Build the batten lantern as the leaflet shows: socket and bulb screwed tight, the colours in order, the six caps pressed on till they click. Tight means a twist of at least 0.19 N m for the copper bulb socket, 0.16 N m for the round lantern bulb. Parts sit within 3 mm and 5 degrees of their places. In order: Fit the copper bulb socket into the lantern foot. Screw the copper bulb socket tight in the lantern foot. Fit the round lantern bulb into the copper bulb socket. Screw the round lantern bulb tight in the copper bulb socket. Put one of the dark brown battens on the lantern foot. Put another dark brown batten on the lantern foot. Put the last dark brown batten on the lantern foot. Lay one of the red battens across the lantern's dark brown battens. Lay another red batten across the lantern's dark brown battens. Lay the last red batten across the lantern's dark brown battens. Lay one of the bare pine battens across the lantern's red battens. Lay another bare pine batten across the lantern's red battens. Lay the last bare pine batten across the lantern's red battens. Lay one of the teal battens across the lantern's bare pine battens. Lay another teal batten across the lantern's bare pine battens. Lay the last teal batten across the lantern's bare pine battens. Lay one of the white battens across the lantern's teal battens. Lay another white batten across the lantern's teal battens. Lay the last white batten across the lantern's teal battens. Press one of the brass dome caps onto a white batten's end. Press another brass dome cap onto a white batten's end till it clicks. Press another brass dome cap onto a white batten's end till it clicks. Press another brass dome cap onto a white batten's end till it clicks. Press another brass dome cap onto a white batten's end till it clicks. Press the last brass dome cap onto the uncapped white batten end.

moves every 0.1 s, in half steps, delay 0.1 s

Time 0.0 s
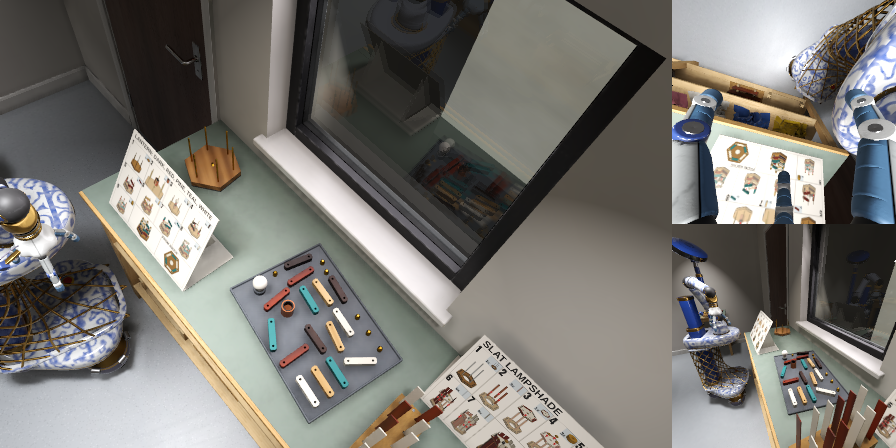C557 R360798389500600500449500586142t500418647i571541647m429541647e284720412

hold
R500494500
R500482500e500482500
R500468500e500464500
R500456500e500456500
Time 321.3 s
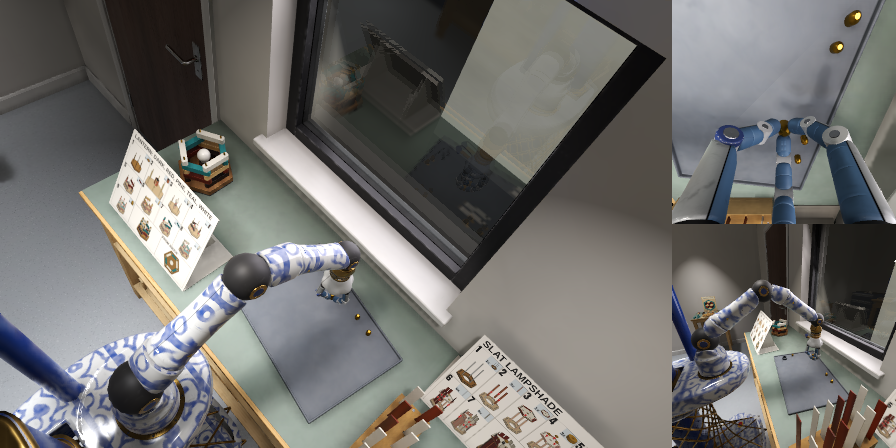C557 R545831394501600500597499525011t500487646i512507646m488506646e486727355

R408476575
R408474575
R408472573
R408472573
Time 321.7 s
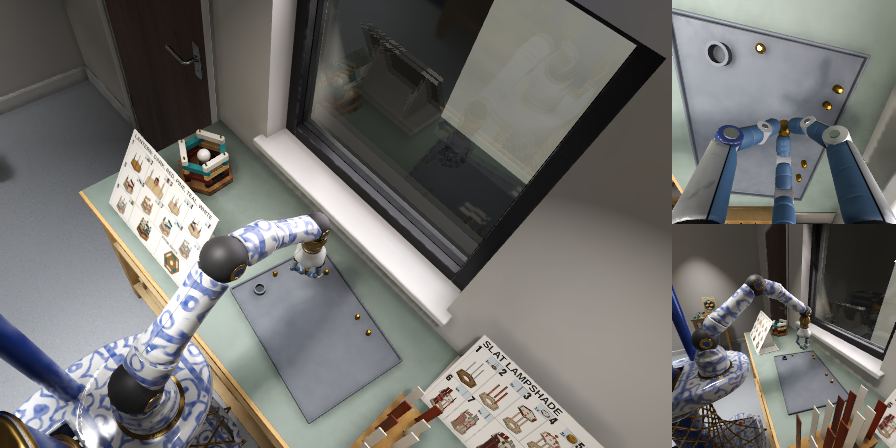C557 R525826411500600500597500525011t500487646i512507646m489506646e474722361

R408474573
R408474573
R408474573
R408474573
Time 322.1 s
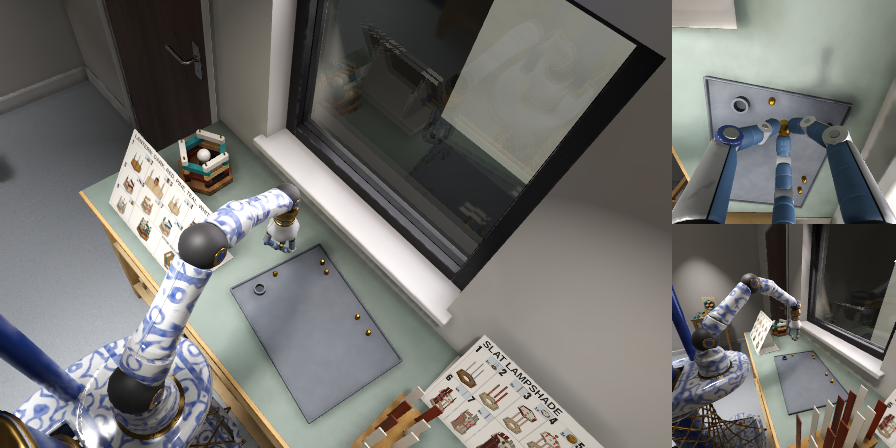C557 R505820428500600500597500525011t500487646i512507646m489506646e464721366

R408474573
R408474573
R408474573
R408474573
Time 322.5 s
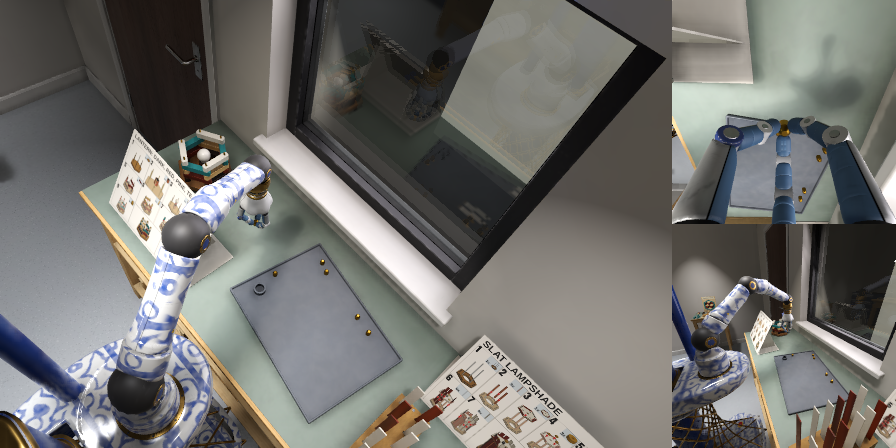C557 R484814444500600500597500525011t500487646i512507646m489506646e454724373

R411474572
R416478567
R427486557
R455504536
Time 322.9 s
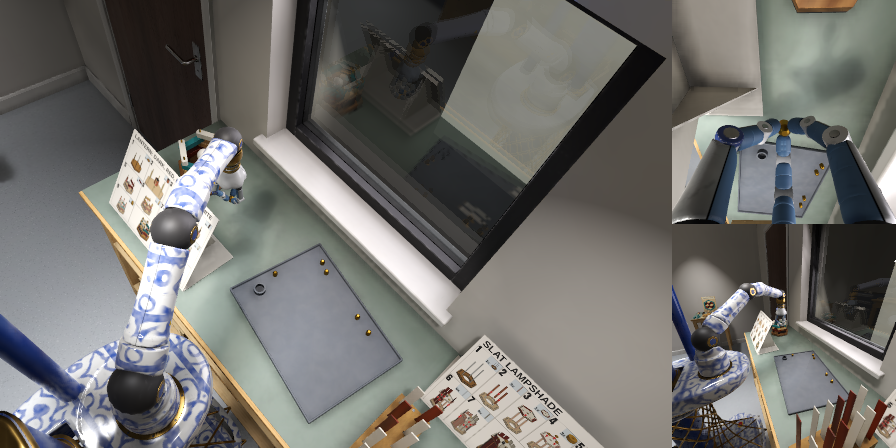C557 R465808460501600500597500525011t500487646i512507646m489506646e446734382

R481518518
R495514505
R500506500
hold
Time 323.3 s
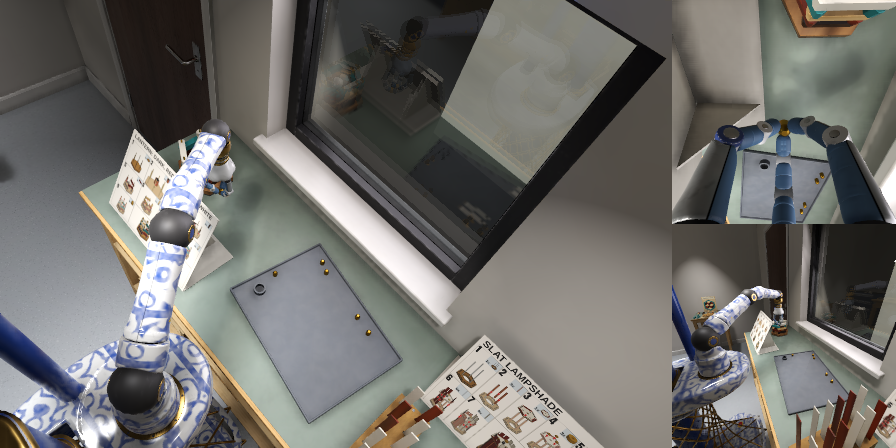C557 R458810465500600500597500525011t500487646i512506646m489506646e444740385

hold
hold
Ri492495495m506497497 B500504500
B500511500
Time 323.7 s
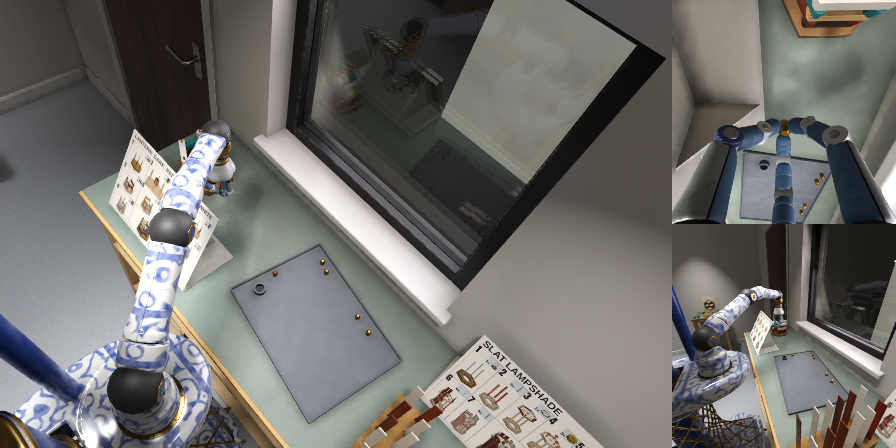C557 R459810465500600500597500525011t500487646i512506646m489506646e444740385

B500520500
B501527500
R498500501 B501533500
B501538500
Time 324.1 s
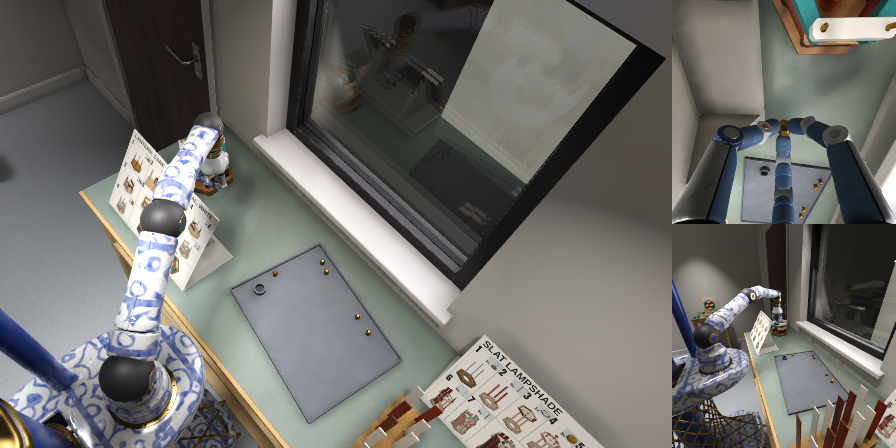C557 R452810473500600500597500525011t500487646i512506646m488506646e438740391

B501542500
B501544500
B500544500
B500543500
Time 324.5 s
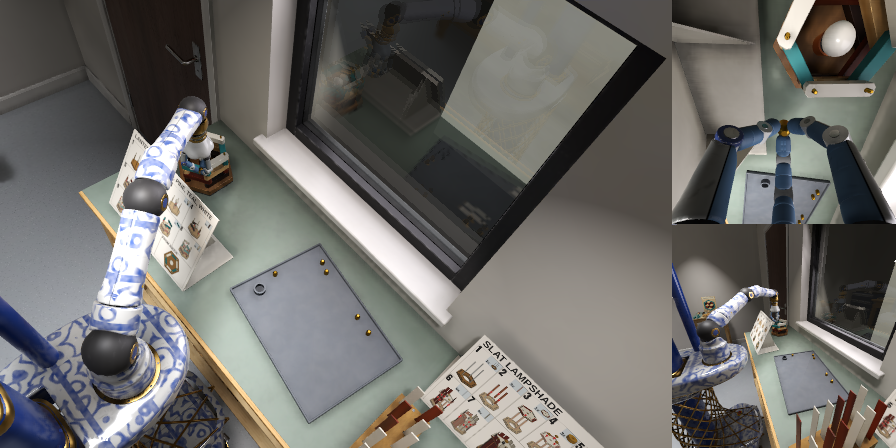C557 R439811486500600500597500525011t500487646i512506646m488506646e426740404

B501541500
B501536500
B501530500
B500523500
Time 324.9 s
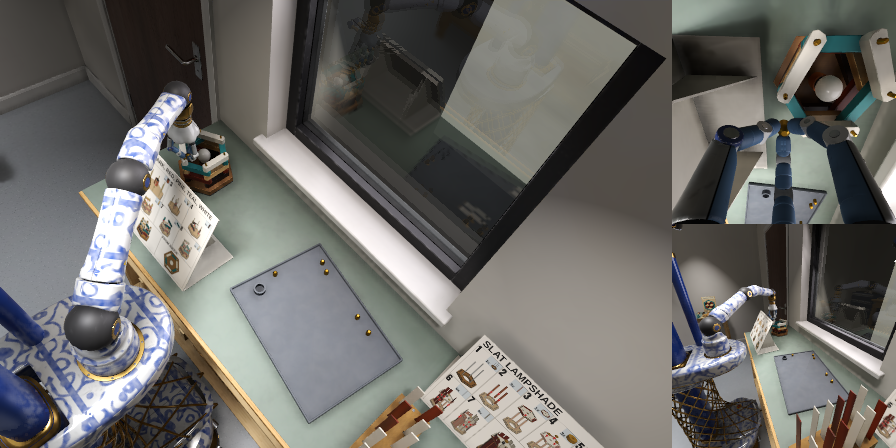C557 R427811499500600500597500525011t500487646i512506646m488506646e414740417

B500516500
hold
hold
hold
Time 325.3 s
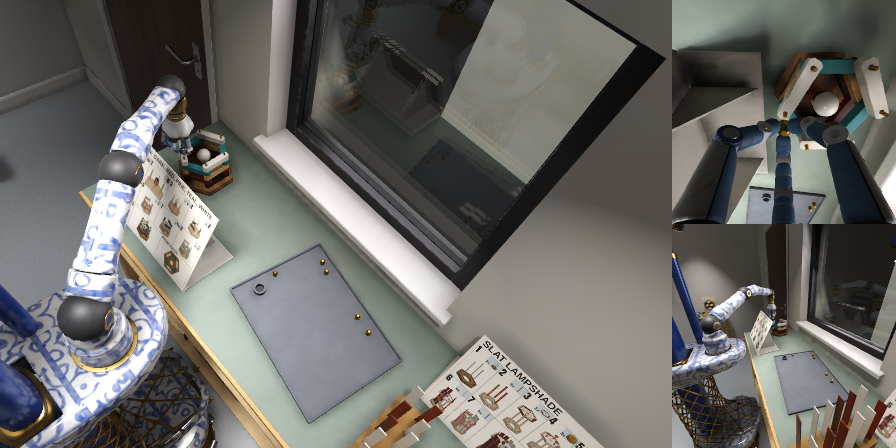C557 R423811503500600500597500525011t500487646i512506646m488506646e409740422

hold
hold
hold
R502516501
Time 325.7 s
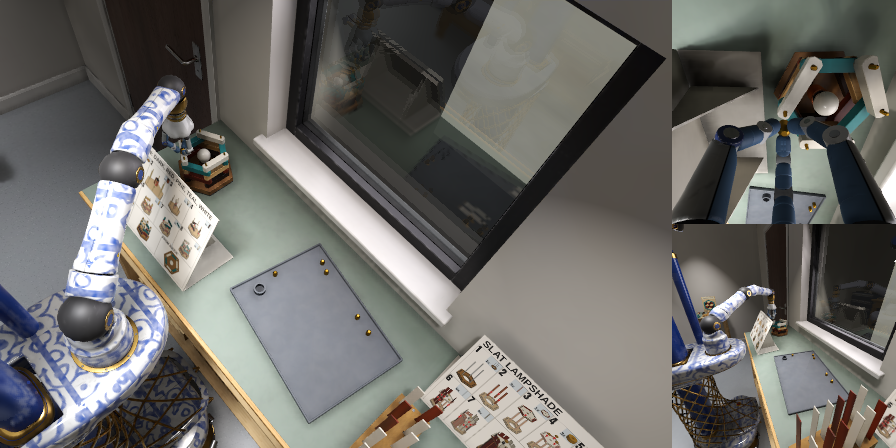C557 R423810502500600500597500525011t500487646i512506646m488506646e409740422

R501532502
R501528504
R499516502
R498512499
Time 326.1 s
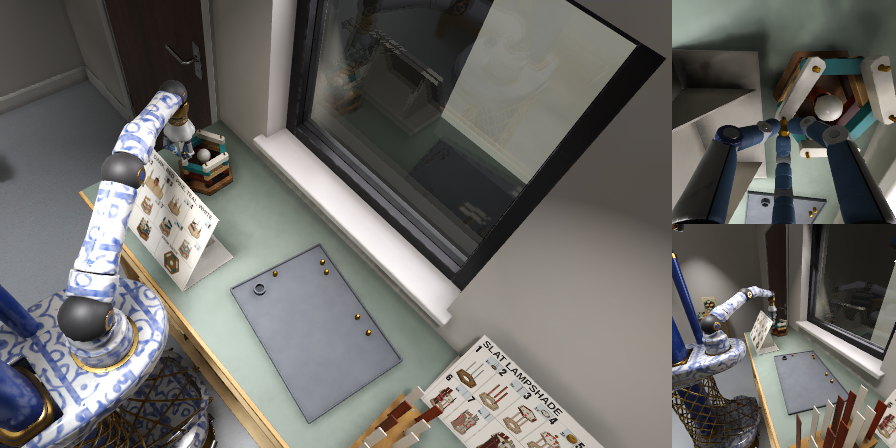C557 R424816503500600500597500525011t500487646i512506646m488506646e409742423

R501512498
R501508498
R500502500
hold
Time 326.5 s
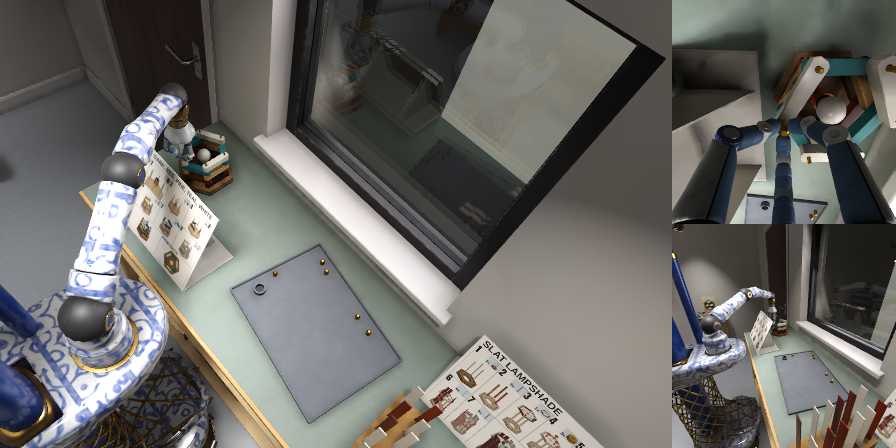C557 R424818503500600500597500525011t500487646i512506646m488506646e409742423

hold
hold
Ri492496496
hold
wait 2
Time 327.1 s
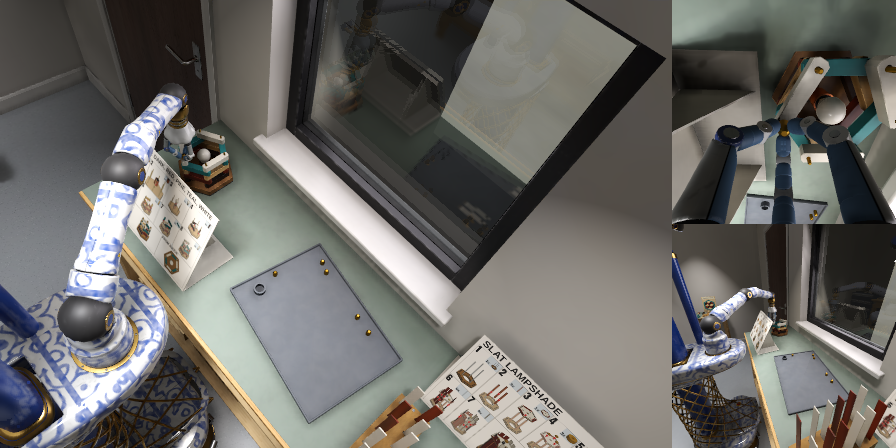C557 R424818503500600500597500525011t500487646i512506646m488506646e409743423

R498508499t500510495i488493493m511494494
R498516499t500514492i483490489m516491490
R500516500m517491490
R500518500i483490489
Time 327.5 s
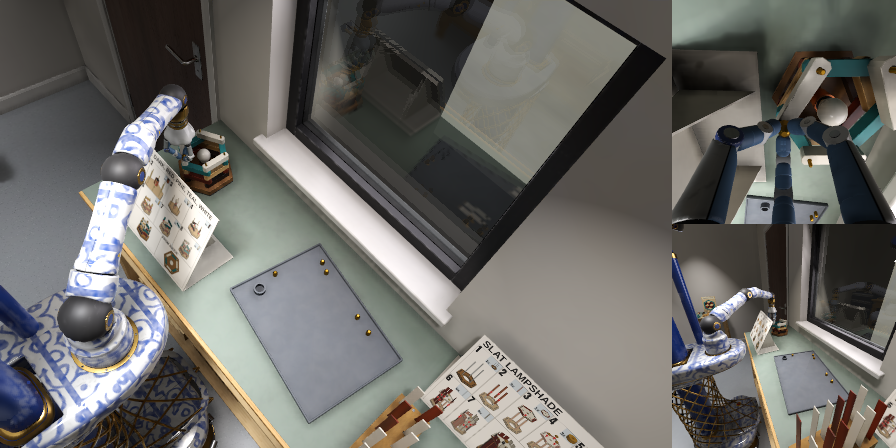C557 R423819503500600500597500525010t500488645i511506645m489506646e409743424

hold
R499516502t500512494i483490490
hold
Rm518491489
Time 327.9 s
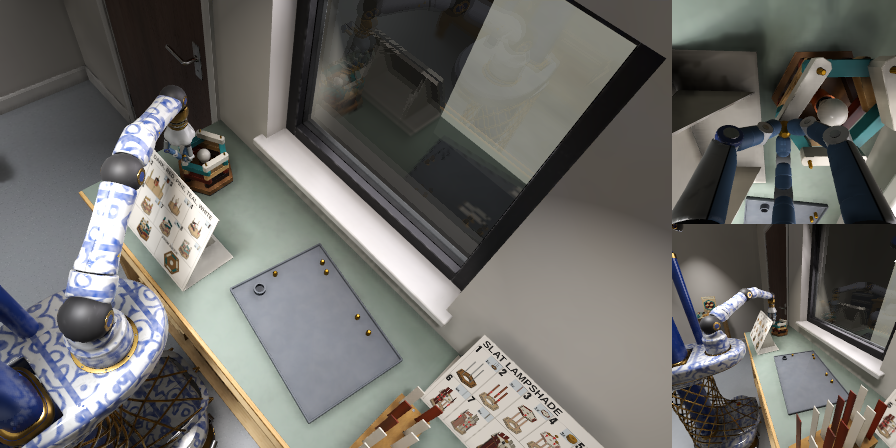C557 R423819503500600501597499525009t500488645i511506645m488506646e409743424

hold
hold
R500502500t500509496i486493493m514493493
R500490500t500507497i489495495m511495495
R500482500t500505498i491496496m508496496
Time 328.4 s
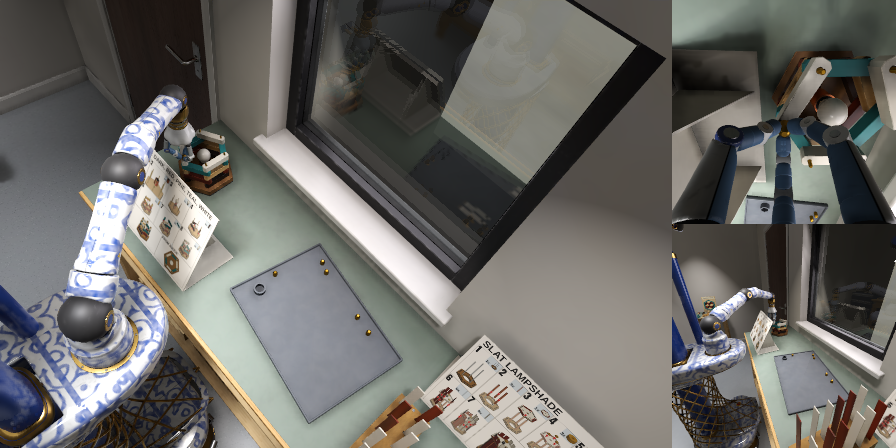C557 R424819503500600500597500525010t500487645i512506645m489506646e409743424

R500478500t500504498i493496497m507497496
R500486500t500502499i497498498m505498497
Rt500499501i500500501m501500500
R500500500
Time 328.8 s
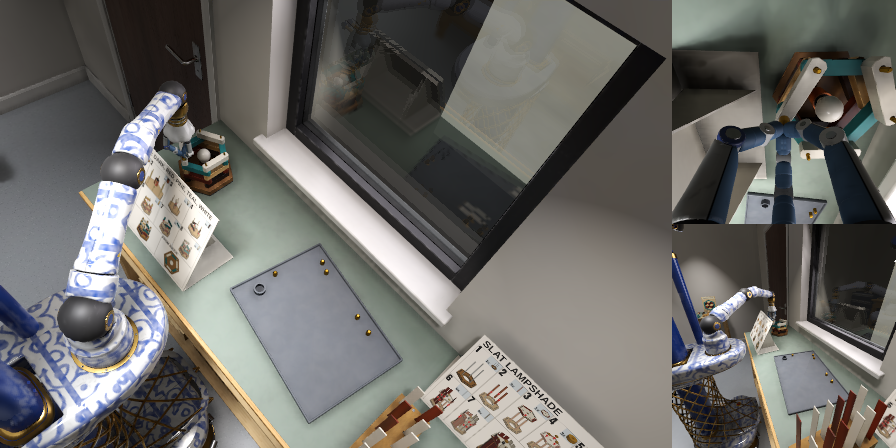C557 R423816503500600500597500525001t500491644i507504643m493504644e409742423

Rt500500502i501501503m499501503
Rt500501502i500500503m500501503
Rt500502502i498499502m501500502
R502490499t500493500i507504500m493504500
R508470494t500487500i511507500m489506500
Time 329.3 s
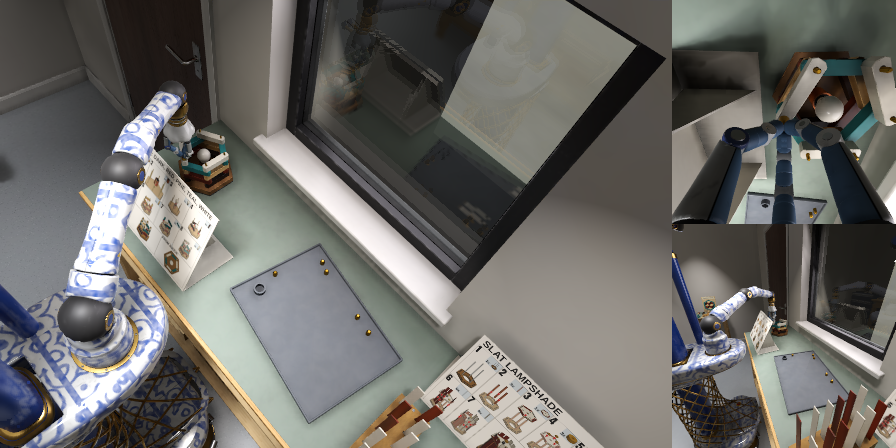C557 R423816503500600500597500525002t500491647i508504647m492505647e409742423

R528466480
R565480457i507504500
R594496440m497502500
R602506434
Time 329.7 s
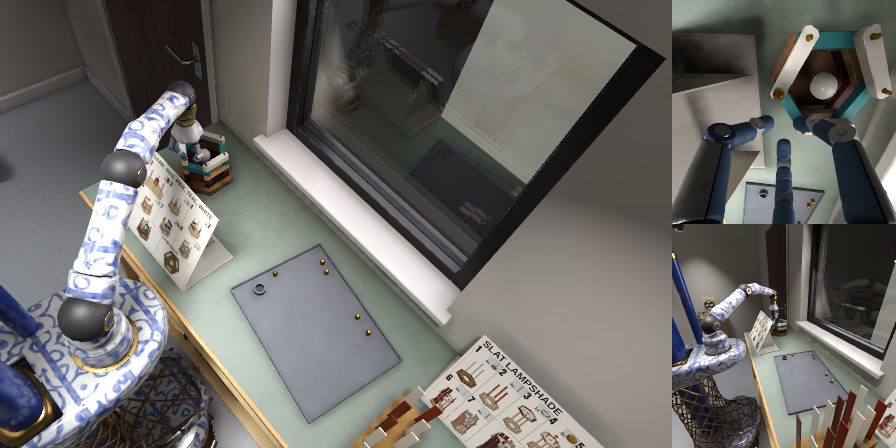C557 R433811496500600500597500525027t500478647i518511647m482510647e412735419

R602514434
R602520434
R602522434
R600524433
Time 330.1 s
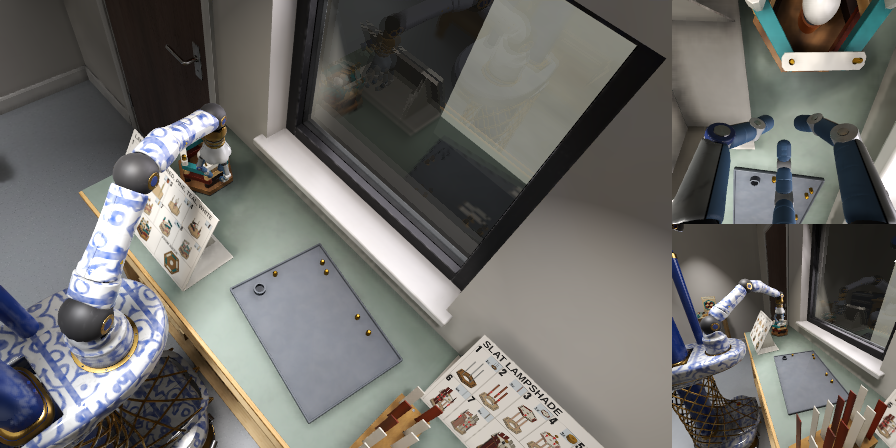C557 R456814481500600500597500525028t500478647i519511646m481511647e422727412

R600528433
R600528435
R602528436
R600528433
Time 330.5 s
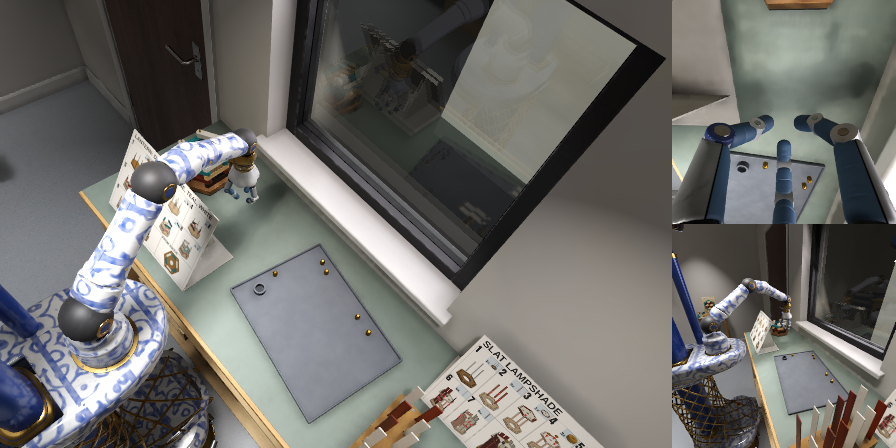C557 R478820467500600500597500525028t500478647i519511646m481511647e433726406

R600528433
R600528435
R600530435
R602528434
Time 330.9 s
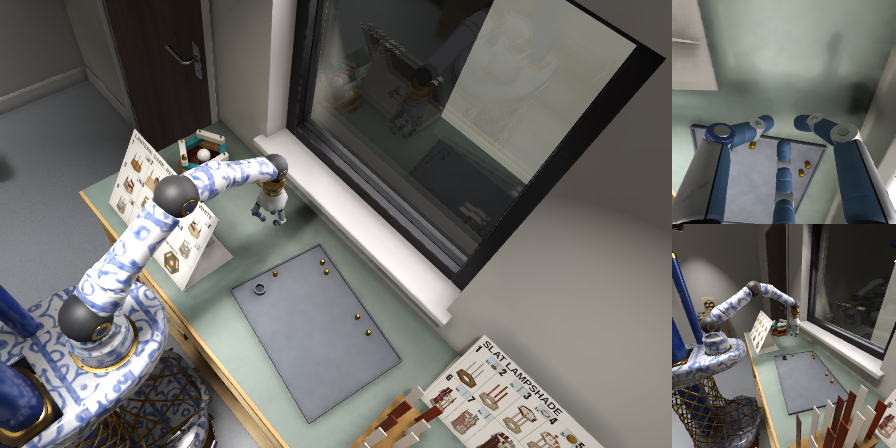C557 R500827452499600500597500525028t500478647i519511646m481511647e445730401

R600528433
R600528435
R600528435
R600528433
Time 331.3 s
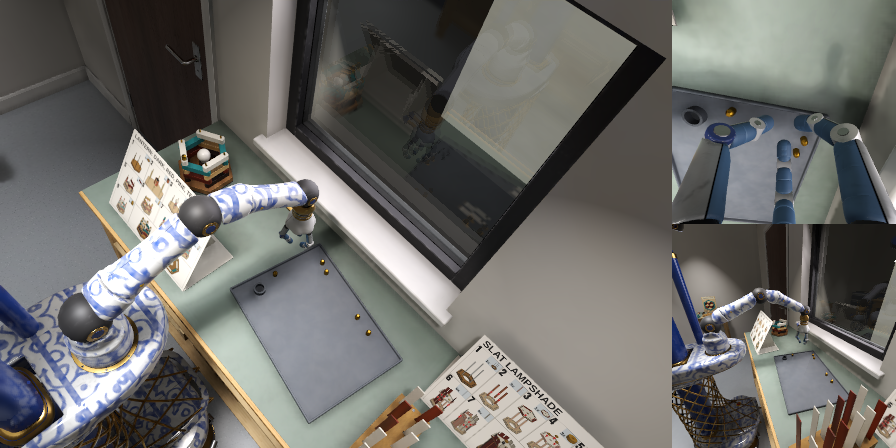C557 R522833437499600500597501525028t500478647i519511646m481511647e458739395

R595530436
R585536444
R565538459
R534536480
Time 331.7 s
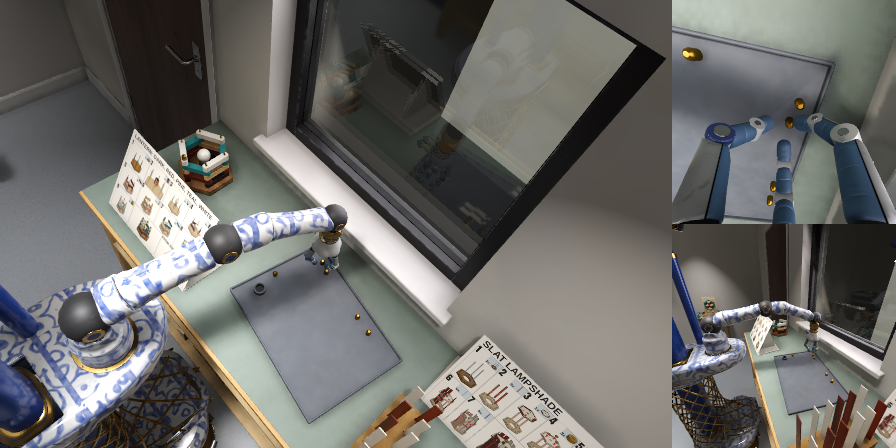C557 R542840424499600500597501525028t500478647i519511646m481511647e470757388

R512528495
hold
R500502500
hold
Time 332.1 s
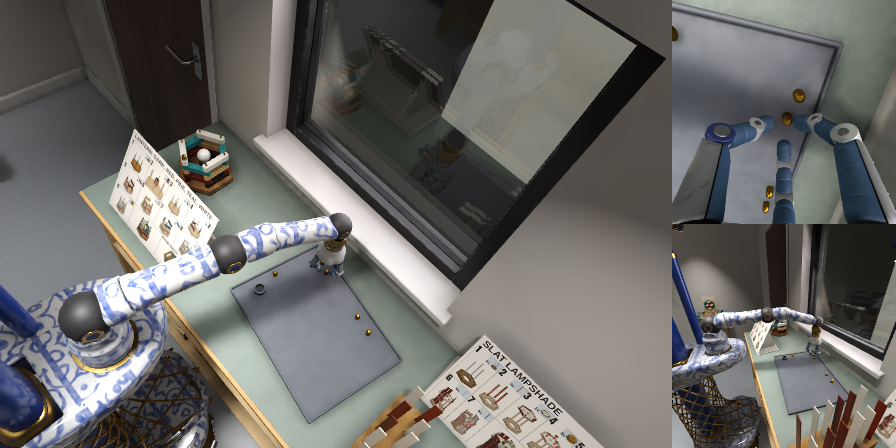C557 R544845422499600500597501525028t500478647i519511646m481511647e473766387

hold
R504512501t500501500i499500500m501499500
R506524502t500504498i495497498m505497498
R504528501t500503500i498499500m502499500
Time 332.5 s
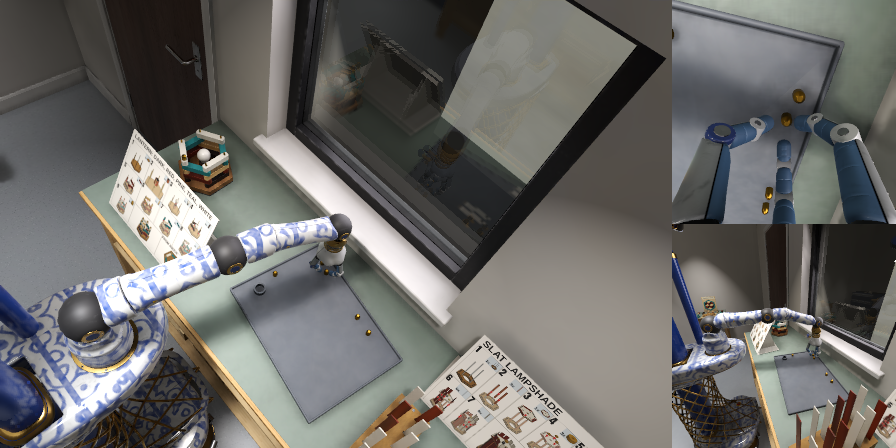C557 R545847422500600500597500525027t500478647i519511646m481511647e473767387

R500526500t500502499i498499499m502499499
R500518500t500504499i495497498m505497498
R502510501t500501500i500499500m501500500
Rt500503499i497498499m504498499
